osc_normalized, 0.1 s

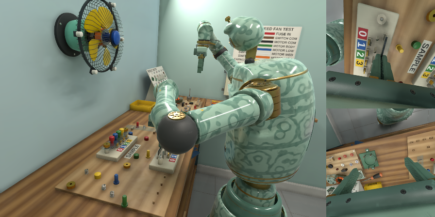R 333 -250 322, 0 0 -100, 0 100 0, 110. L 413 201 67, 1 0 -100, 100 -1 1, 3. Base. Camera 250 873 426, 23 -93 -30, -96 -26 6

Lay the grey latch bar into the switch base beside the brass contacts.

[0.000, 0.000, 0.000, 0.000, 0.000, 0.000, -1.00, 0.000, 0.002, -0.012, 0.000, 0.000, 0.000, 1.00, 0.000, 0.000, 0.000]
